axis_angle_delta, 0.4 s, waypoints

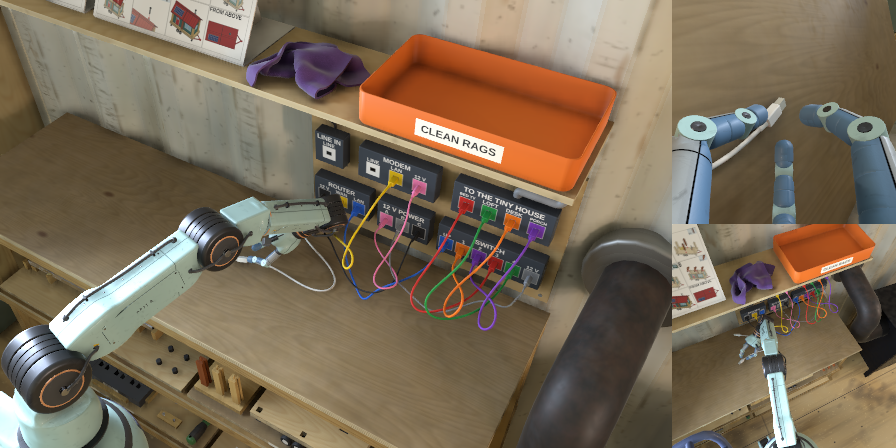R 560 5 51, -33 73 -59, 72 60 34, 33, tips 0 -25 147, 21 12 147, -21 12 147. Base. Camera -338 -801 1298, 61 38 -70, 52 -85 0

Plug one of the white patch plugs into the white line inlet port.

position: -0.8 2.1 -2.7; rotation: 0.81 0.41 0.41 1.0; gripper: 3.3; thumb: 0.0 0.0 0.0; index: 0.0 0.0 0.0; middle: 0.0 0.0 0.0
